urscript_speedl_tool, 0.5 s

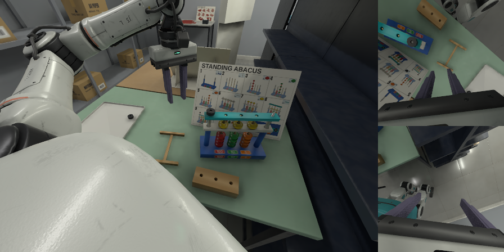R 366 206 -200, 0 100 0, 70 0 -72, 128. L -43 268 426, 0 100 0, -87 0 -50, 40. Base. Head 46 44. Camera 492, 0 69 72, 100 0 0

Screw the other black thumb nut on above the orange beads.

speedl(in_tool([0.000, 0.000, 0.000, 0.00, 0.00, 0.00]), a=5) # right
rq_move(0) # right
speedl(in_tool([-0.144, 0.086, 0.090, 0.00, 0.01, -1.38]), a=5) # left
rq_move(175) # left
set_base([0.000, 0.000, 0.000])
set_head([0.00, 0.00])
